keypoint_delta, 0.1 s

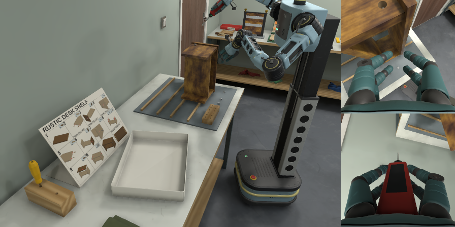R 314 354 2014, -74 67 8, -11 0 -99, 35, tips 19 -27 129, 19 24 129, -19 25 130, -19 -24 130. L 334 565 1607, -34 78 53, 82 -3 57, 22, tips 19 19 131, 19 -19 131, -19 -19 131, -19 19 131. Base. Camera 869, 0 52 86, 100 -1 0

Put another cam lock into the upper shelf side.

R501499500498500485501500515t500531486i501455470m501456474r501544472 L493563482503501498502500499t500500500i500501500m500500500r500500500 B500500500
